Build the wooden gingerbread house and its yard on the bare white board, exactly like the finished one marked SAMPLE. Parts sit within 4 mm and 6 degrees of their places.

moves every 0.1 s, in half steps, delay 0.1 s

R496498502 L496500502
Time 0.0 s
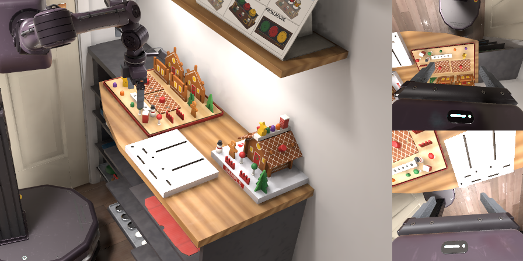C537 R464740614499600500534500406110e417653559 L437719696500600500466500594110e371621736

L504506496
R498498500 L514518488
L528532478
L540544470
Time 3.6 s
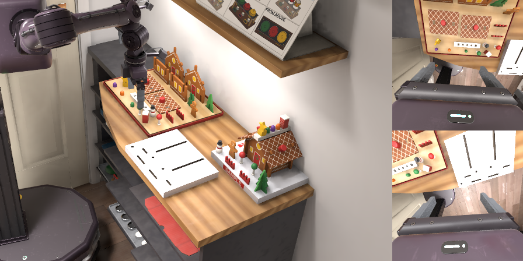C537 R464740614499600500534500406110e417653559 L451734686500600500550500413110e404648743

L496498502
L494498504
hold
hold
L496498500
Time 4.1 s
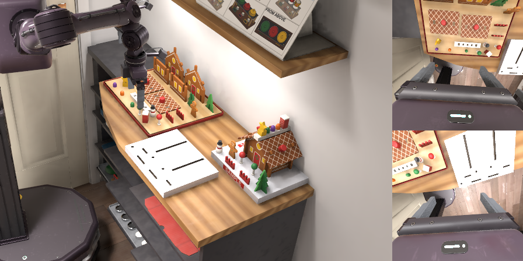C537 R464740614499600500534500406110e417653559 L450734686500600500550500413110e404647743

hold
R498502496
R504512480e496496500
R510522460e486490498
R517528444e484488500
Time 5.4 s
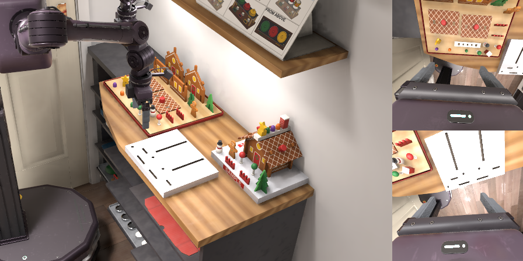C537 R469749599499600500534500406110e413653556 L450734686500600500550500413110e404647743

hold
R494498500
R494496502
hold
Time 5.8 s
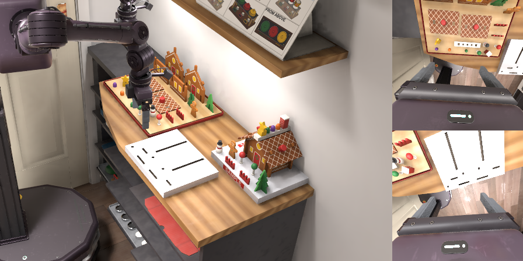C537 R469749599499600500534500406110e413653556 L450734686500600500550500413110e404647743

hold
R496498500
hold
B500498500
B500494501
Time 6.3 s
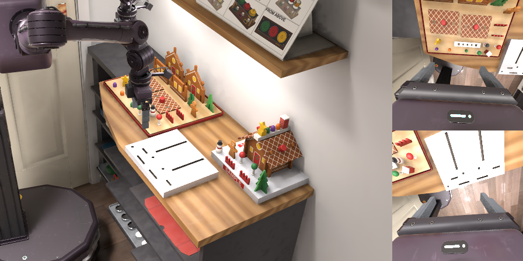C537 R469749598499600500534500406110e413653556 L450734686500600500550500413110e404647743

B501489502
B501483503
B501476503
B501471504
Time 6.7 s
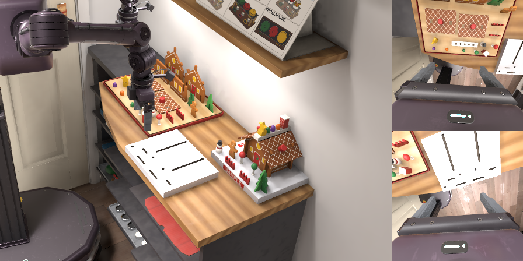C537 R472749593499600500534500406110e416653550 L453734680500600500551500414110e406647736

B502466505
B502462505
B502458506
B502454506
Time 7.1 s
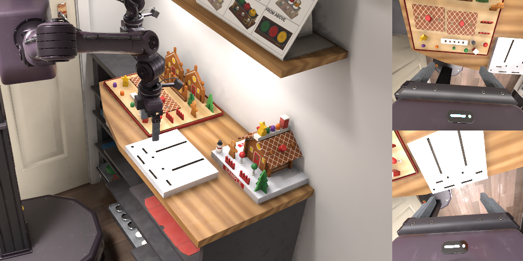C537 R479749579499600500536500407110e424653535 L459734666500600500552500415110e411647722

B502451507
B502448508
B503445508
B503444508
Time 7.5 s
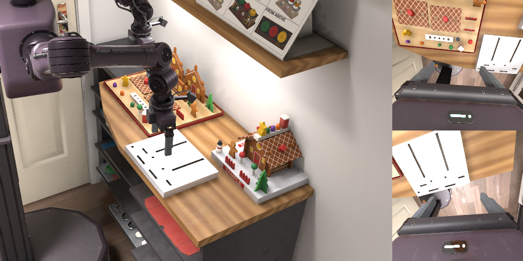C537 R490749561499600500538500408110e436653516 L468734647500600500554500416110e419647702

B503443508
B503443508
B503443508
B502444508
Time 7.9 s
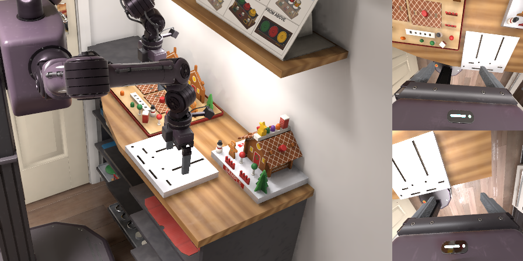C537 R503749541499600500540500409110e450653495 L478734627500600500556500417110e428647681

B502445508
B503447507
B503450507
B502453507
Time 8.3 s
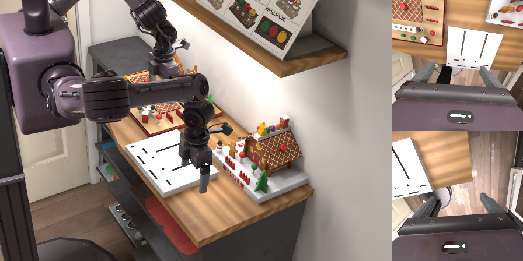C537 R515749523499600500542500409110e463653476 L488734608500600500558500418110e436647661

B502456506
B502460506
B502465505
B501470504
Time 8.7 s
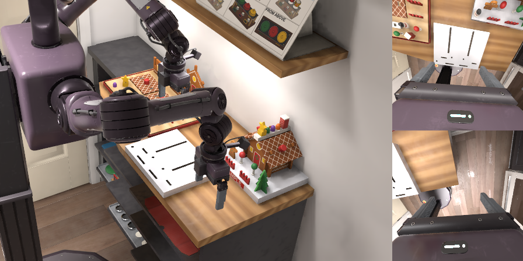C537 R524749509499600500544500410110e473653461 L496734594500600500559500420110e443647646

B501475503
B501481503
B501486502
B500492501
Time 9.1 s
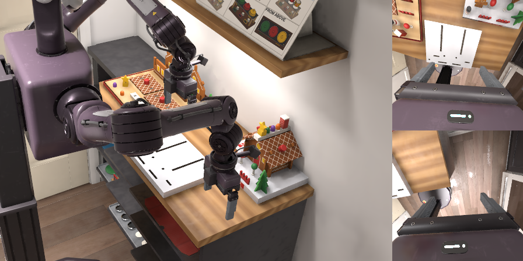C537 R529749502499600500545500411110e479653454 L500734587500600500560500420110e447647639

hold
hold
hold
hold
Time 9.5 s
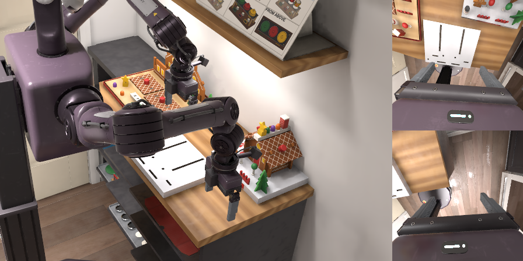C537 R529749502499600500545500411110e479653453 L500734587500600500560500420110e447647638

hold
hold
hold
hold
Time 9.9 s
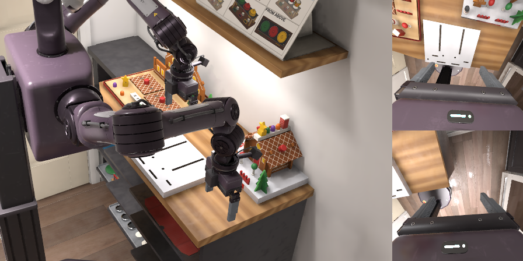C537 R529749502499600500545500411110e479653453 L500734586500600500560500420110e447647638

hold
E512500
E539500
E572500
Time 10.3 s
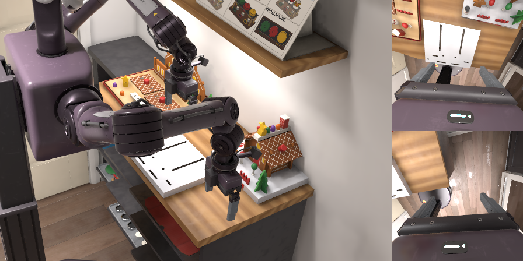C537 R529749502499600500545500411110e479653453 L500734586500600500560500420110e447647638

E600500
E611501
E603501
E577500
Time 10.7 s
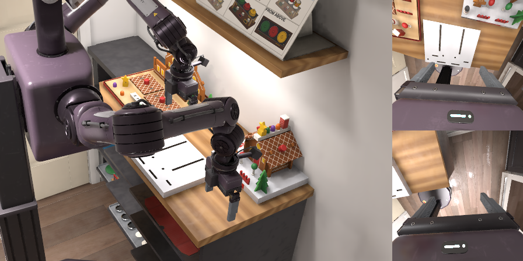C537 R529749502499600500545500411110e479653453 L500734586500600500560500420110e447647638

hold
hold
hold
hold
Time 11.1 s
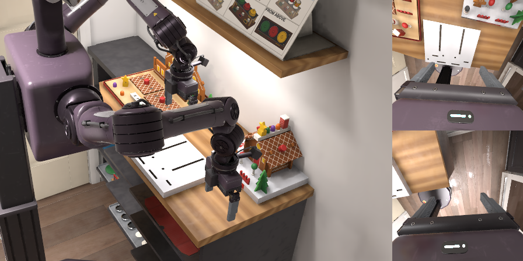C537 R529749502499600500545500411110e479653453 L500734586500600500560500420110e447647638

hold
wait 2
L493510519500496500460
L491520536497488500460
L490526548494478500460
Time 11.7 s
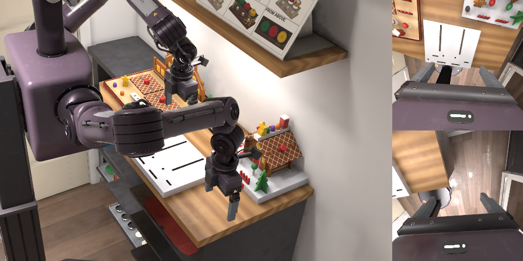C537 R529749502499600500545500411110e479653453 L500736589500600500562500422110e446649641

L488528553494470500460
L488530553493466502460
L490528551493464502460
L490528551494464500460
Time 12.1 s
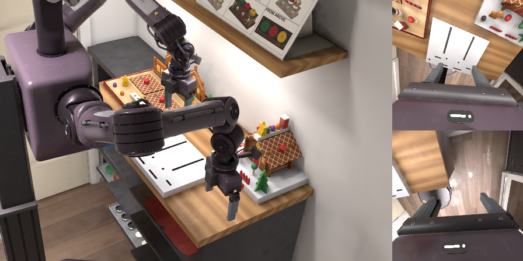C537 R529749502499600500545500411110e479653453 L498742600500600494579497438065e442655653

L488530553494464500463
L488530553493464502500
L490530554493464502500e473524537
L490530554493464502500
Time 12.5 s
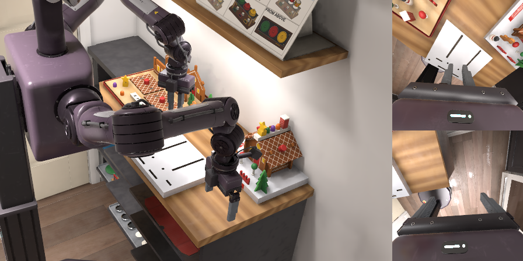C537 R529749502499600500545500411110e479653453 L496749612501599489593495463021e436661663

L488528553493464502500
L490528551493464502500
L491530553494464500500
L490530554494464500500
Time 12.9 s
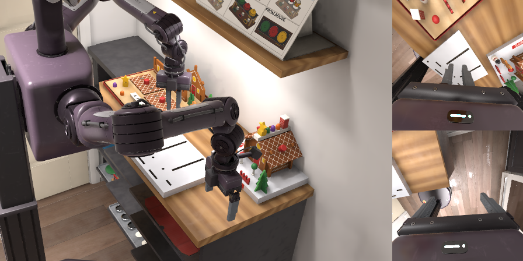C537 R529749502499600500545500411110e479654453 L495756623503599484599495490021e429668671

L490528554493464502500
L491528553493464502500
L491530553494464500500
L490530554494464500500e468522519
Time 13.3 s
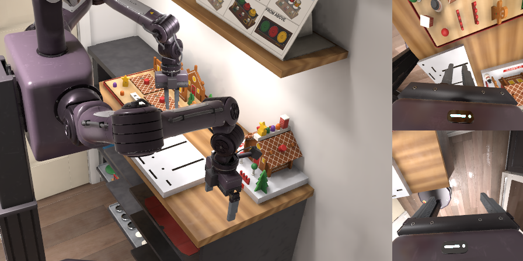C537 R529749502499600500545500411110e479654453 L493763635507598481598496518021e421674676

L490528554493464502500e471520516
L491530555492464500500e469522515
L491534558494466500500
L489538558496476502500
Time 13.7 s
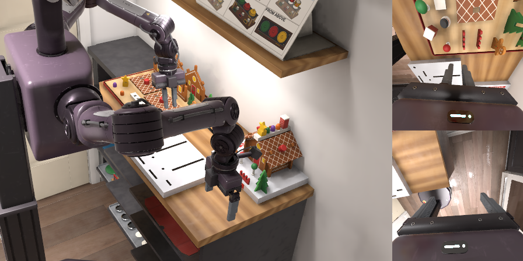C537 R529749502499600500545500411110e479654453 L492770647512597478589499545021e414679680

L490540554497488500500
L492538540
L495528520
L497514506
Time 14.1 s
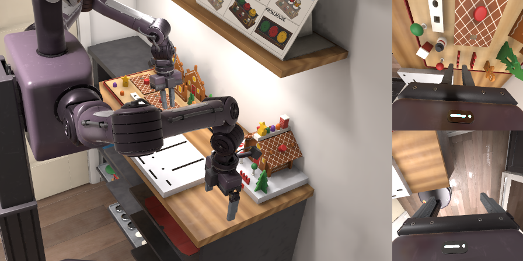C537 R529749502499600500545500411110e479654453 L490778657513597477585500552021e412683681

hold
hold
hold
hold
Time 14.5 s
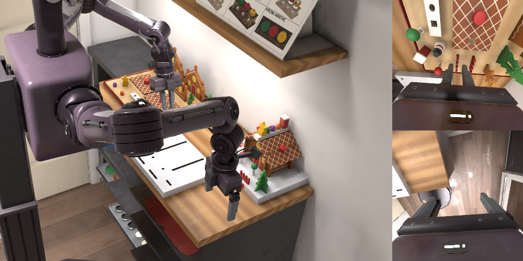C537 R529749502499600500545500411110e479654453 L490780658514597478585500552021e412683681

hold
L499498499
L500498497
hold
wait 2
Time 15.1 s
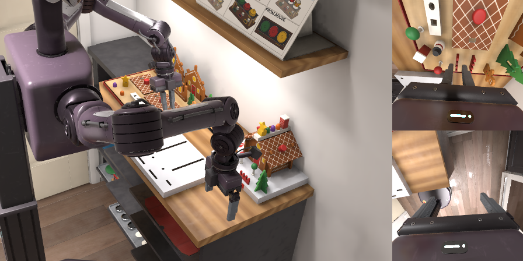C537 R529749502499600500545500411110e479654453 L491779657514597478585500552021e412683681

L500516494501498499500
L503536486
L503540486
L503530491
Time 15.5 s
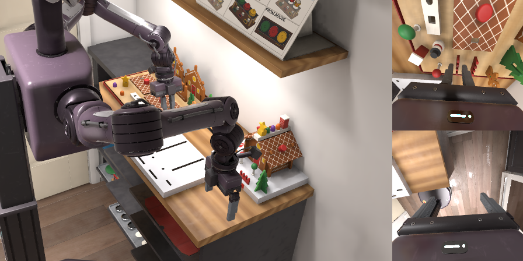C537 R529749502499600500545500411110e479654453 L491786655514597479585499553021e414686681

L501516496
L499504499
hold
L497500500500500500480
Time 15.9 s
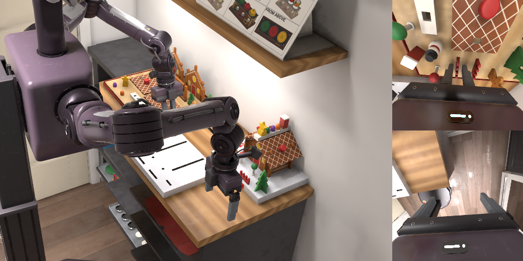C537 R529749502499600500545500411110e479654453 L492788655514597479585499553021e415687680

hold
hold
hold
hold
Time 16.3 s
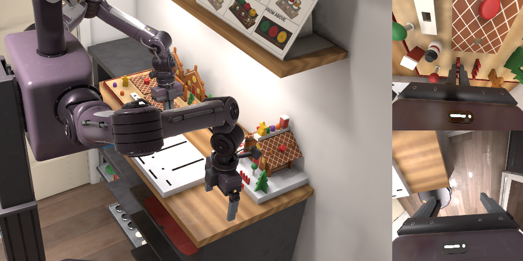C537 R529749502499600500545500411110e479654453 L492788655514597479585499553006e416687680

hold
L497496500
L497486500
L500476497e506482497
L508472486e514482494
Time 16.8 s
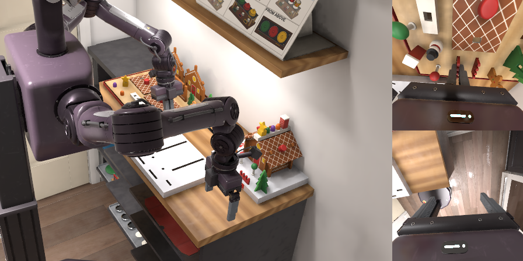C537 R529749502499600500545500411110e479653453 L492786655514597479585499553005e415685680

L515470470
L512470445
L505470422
L487484407
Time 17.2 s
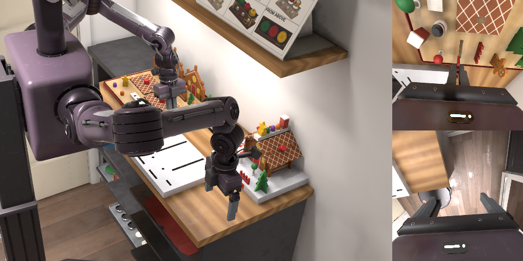C537 R529749502499600500545500411110e479653453 L495779643514597479585499553005e419683679

L471494403
L463498406500498500500
L460500409e522498491
L456500408497500500500
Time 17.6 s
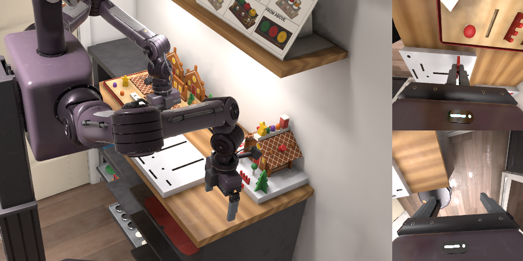C537 R529749502499600500545500411110e479653453 L488779622514597479584499554005e422683678

L453500410
L449500409
L447498411500498500500
L452502423e541506478
